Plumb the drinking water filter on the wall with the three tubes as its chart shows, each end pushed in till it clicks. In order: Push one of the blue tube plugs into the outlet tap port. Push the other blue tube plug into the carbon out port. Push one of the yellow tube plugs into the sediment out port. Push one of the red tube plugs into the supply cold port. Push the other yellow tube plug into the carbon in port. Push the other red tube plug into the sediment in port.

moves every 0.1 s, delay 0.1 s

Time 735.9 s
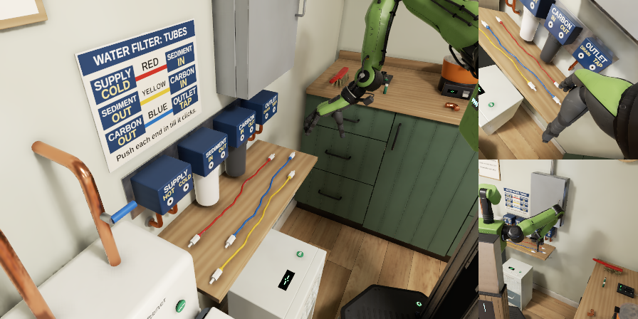C534 R573639491500600499402500519096t515488623i521606624m504606625r487607622e615528519

hold
Rm500498500
Ri498500500m500481499r500489501
Ri496500500m500456485r500458494
Ri495500500m502445462r502437467
Rm502460457r503451448
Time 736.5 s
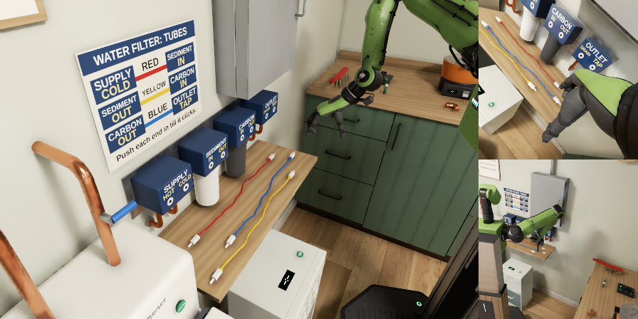C534 R573639491500600499402500519080t515488623i517606624m504560608r488561612e615528519

Ri498500500m502484470r502479458
Rr501497480
Rm500499494r500499493
Rt500501500i500499500m500500496r500500495
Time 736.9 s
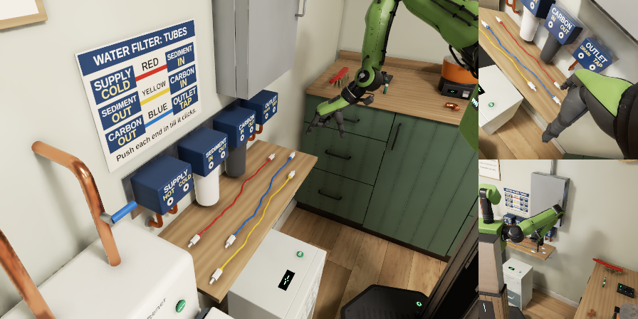C534 R573639491500600499402500519071t515488623i515605624m506543577r490539568e615528519

R504503504502500500500t500509501i500491501m500500497
R510507511504501500500t500514501i500488501
R518512518507502500500t500515501i500485501
R524515525510503500500t500513500i500486500
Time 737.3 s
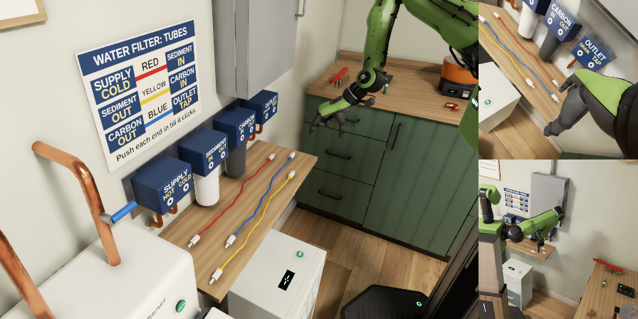C534 R576642495500600505402499521051t515501624i515592625m506544575r490540566e620532523

R529517531513503498500t500513500i500487500
R534519535515504497500t500513500i500488500
R538520539516505495500t500512500i500488500
R540519541517506493500t500510500i500494500
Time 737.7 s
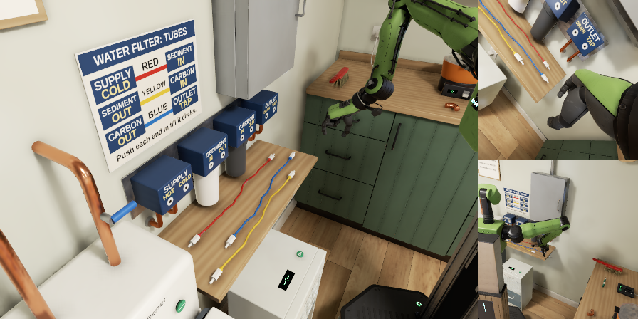C534 R589649510504597524403498526027t515517624i515575625m506544575r490540566e638546532

R541518543517506491500i500495500
R541516542516506490500t500502500
R540515542516507489500t500499500i500499500
R540514543515508488500t500507498i500492498m500500498r500501499e544529494
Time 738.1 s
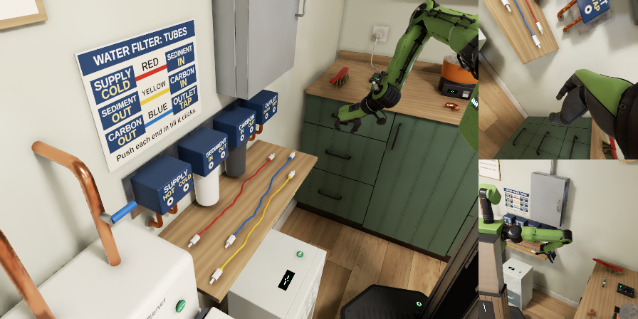C534 R607656528519587544406503534020t515522624i516571625m506544575r490540566e659559534

R537513542514508488500t500501500i499500500m500500499r500501500e549534490
R535512537512508488500t500506499i500494499m500500499r500500499e545535487
R529508531510507489500t500498501i500502501m500500501r500500501
R523506525508506491500
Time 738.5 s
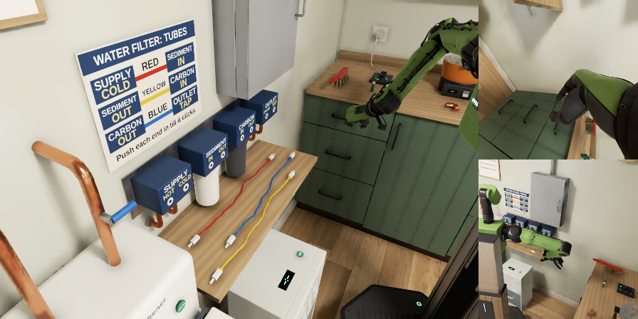C534 R622661545538574555412511546013t515527624i516567625m506543573r490540565e676572529

R514504517505504493500
R506501508
hold
hold
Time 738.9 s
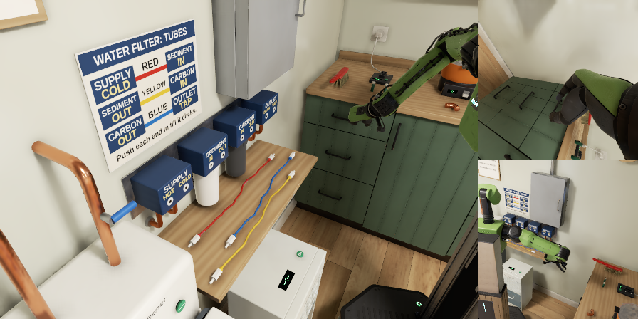C534 R626662549544569557414514549017t515524624i516569625m506543574r490541566e679576527

hold
hold
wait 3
B497500503
B490500511
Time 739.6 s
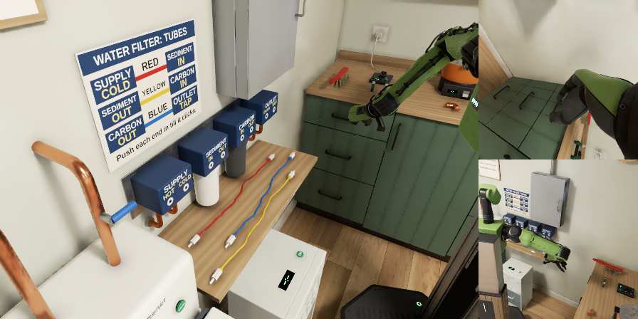C534 R626662549544569557414514549017t515524624i516569625m506543574r490541566e679575528

B479500523
R501499500 B467499536
R501499499 B456498548
B447497558
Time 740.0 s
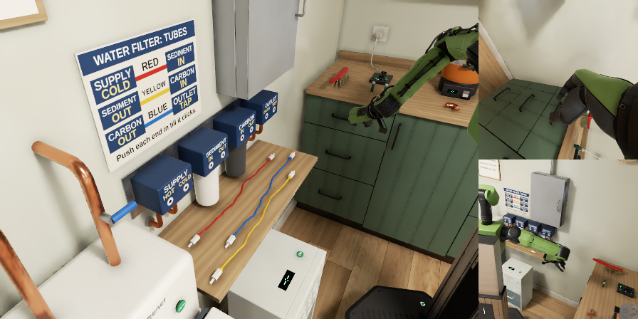C534 R624662545540569561411514543017t515524624i516569625m506543574r490541566e680576527

R500499499 B439496565
B434496570
B431495573
B430495574
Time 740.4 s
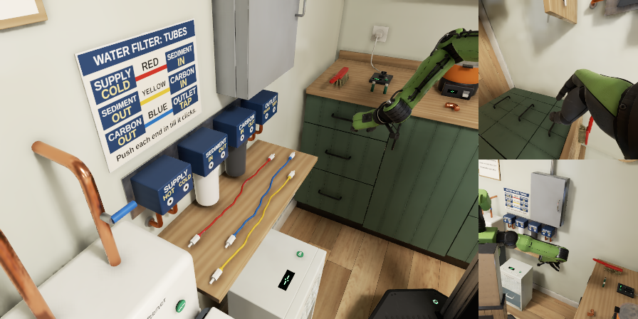C534 R623661532528569567404514525017t515524624i516569625m506543574r490541566e682577525

B431495574
B434496569
B439496564
B446497557
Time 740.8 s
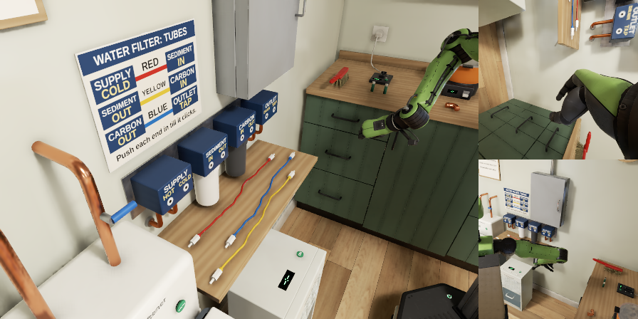C534 R626661519513569571401514505017t515524624i516569625m506543574r490541566e684577524

B455498549
B465498537
B476499526
R499500500 B488499512
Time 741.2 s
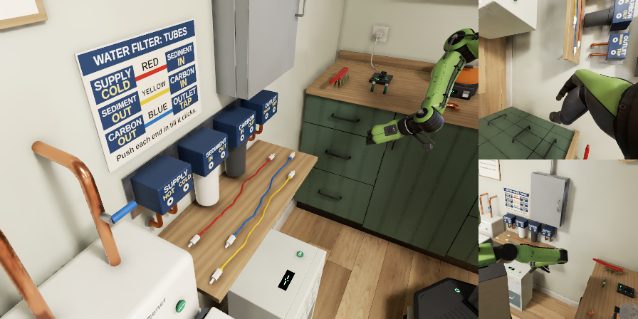C534 R628661510503569572401514491017t515524624i516569625m506543574r490541566e685576524

R500501501 B500499508
B511500518
R498500499 B521500537
B530501555
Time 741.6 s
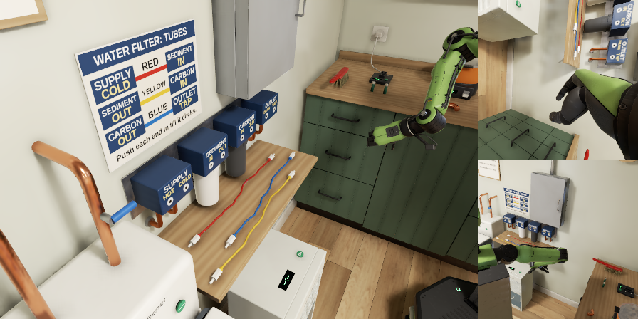C534 R624661507500569572402514488017t515524624i516569625m506543574r490541566e677575520

R497500497 B537502567
B541502575
R499500498500500500500 B542503577
B541503575
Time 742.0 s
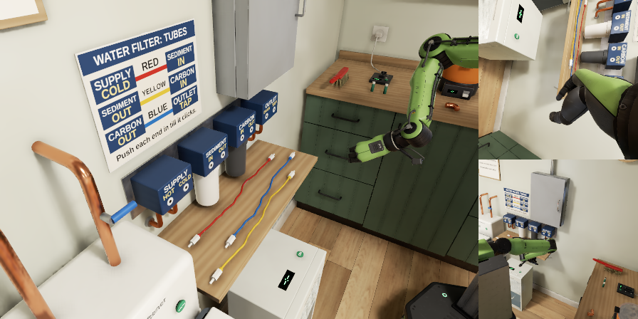C534 R592662471486569571406514468017t515524624i516569625m506543574r490541566e644576497

B538502568
B532502556
B523501543
R502499502 B513501526
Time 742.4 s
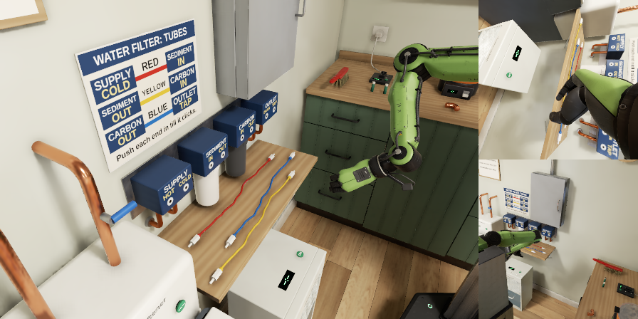C534 R572662438474569568413514452017t515524624i516569625m506543574r490541566e620576474

R503499503
R502499504
hold
hold
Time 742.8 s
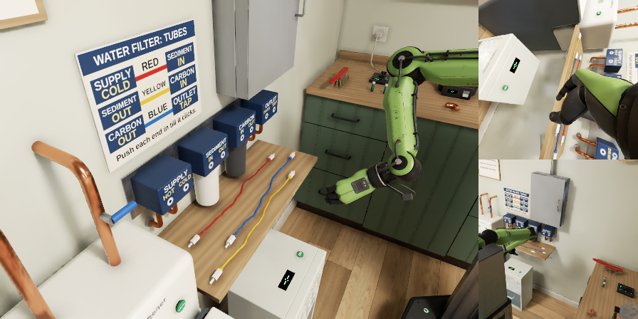C534 R571661436473569567414514451017t515524624i516569625m506543574r490541566e617575471

hold
hold
hold
hold
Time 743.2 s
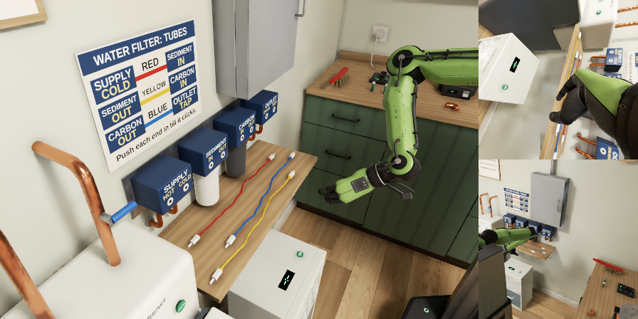C534 R571662436473569567414514451017t515524624i516569625m506543574r490541566e617575471

hold
hold
hold
hold
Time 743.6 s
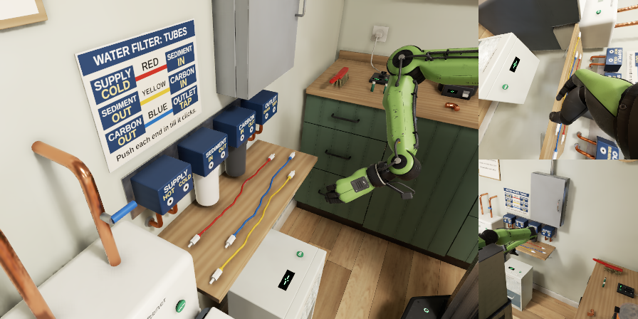C534 R571662436473569567414514451017t515524624i516569625m506543574r490541566e617575471

R495501510502504502500
R490502520504508503500
R485503531506513505500
R481502538507516506500
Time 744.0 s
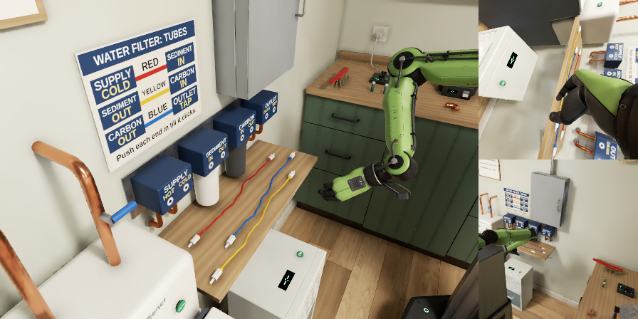C534 R569662442476566571410513458017t515524624i516569625m506543574r490541566e620579472

R477502547508520507500
R474500554509523507500
R473499558510525507500
R473497560509526506500
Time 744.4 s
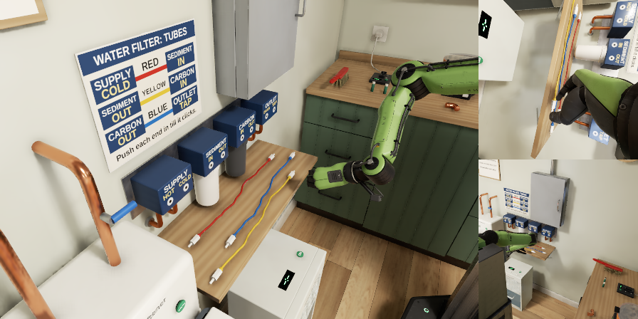C534 R559663462494555583401507488017t515524624i516569625m506543574r490541566e624590471

R475496561508526506500
R477495561506526505500
R481494556503524504500
R486495550500522504500
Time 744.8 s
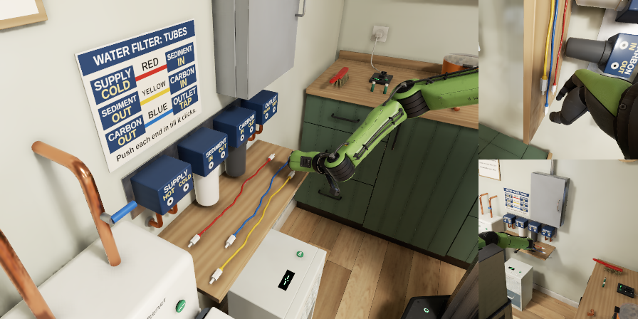C534 R550662487523548585403501526017t515524624i516569625m506543574r490541566e621599462

R491497540498517504500
R494500531497513504500
R497505521496507503500
R498509513496503503500
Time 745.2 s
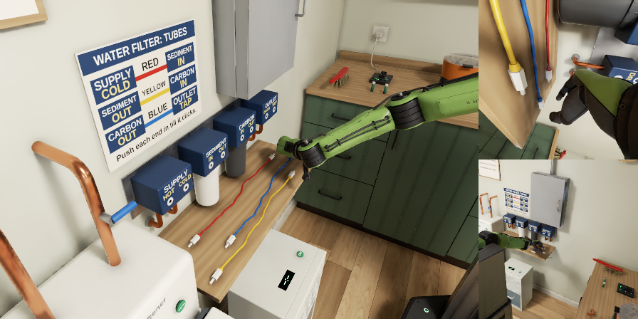C534 R547662502540552575412498548017t515524624i516569625m506543574r490541566e615601454

R499508506497501502500
hold
R500500500
hold
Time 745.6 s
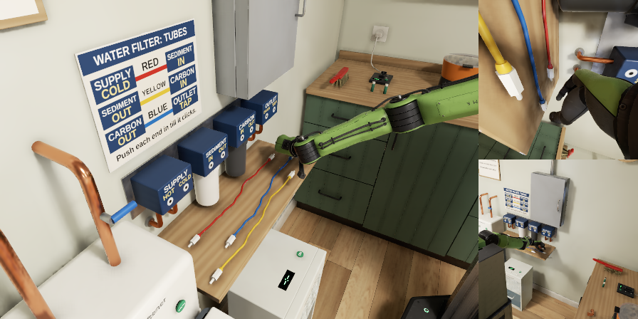C534 R547665504540556573413498550017t515524624i516569625m506543574r490541566e614602453

hold
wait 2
R499499500
hold
hold
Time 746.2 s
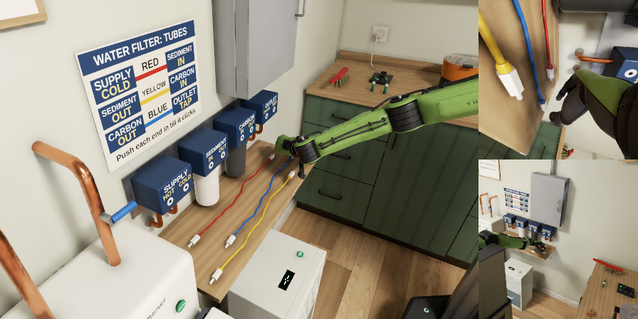C534 R547665504540556573413498549017t515524624i516569625m506543574r490541566e614602453

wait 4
R500506501499499500500
R501512502497499501500
R501515501496499501500
R501515500496499501500
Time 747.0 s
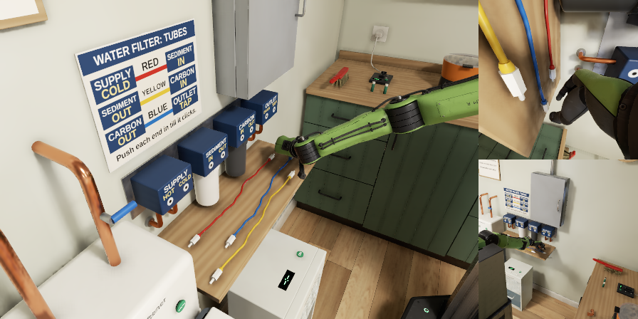C534 R547668505539558572413499549017t515524624i516569625m506543574r490541566e614603451

R501513500496498501500
R500510500
R500505500
hold
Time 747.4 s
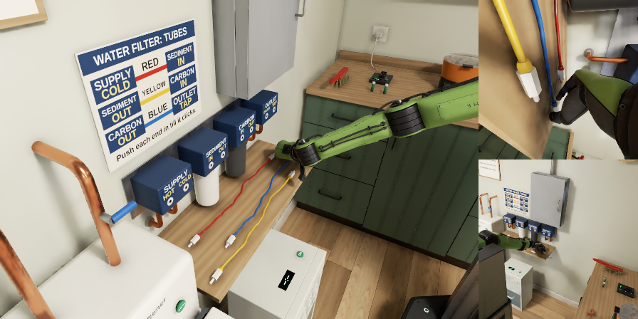C534 R547672504537562570412500547017t515524624i515569625m506543574r490541566e614604450

hold
hold
Rt501506500i500495500
hold
Ri500494500
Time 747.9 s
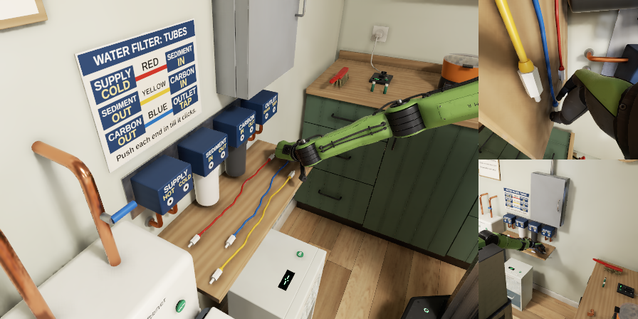C534 R547672504537562570412500547013t514527625i515568626m506543574r490541566e614604450

Rt501505500i501493500
Rt501505500i501493500
Rt501505500i501492500
Rt500505500i501491499
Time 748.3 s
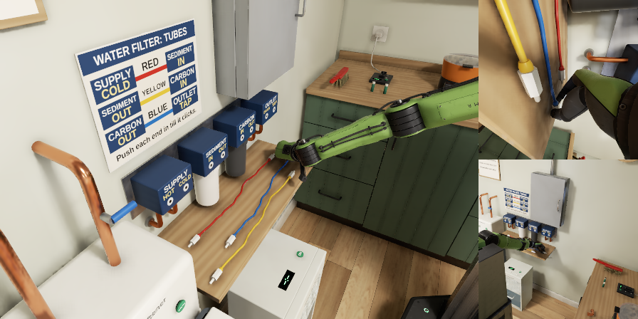C534 R547672504537562570412500547006t515532625i515563627m506543574r490541566e614604450

Rt500501500
Rt501505498i502492497r500500499
Rt501510497i502488496m500500497r500500497
Rt501512496i502487496
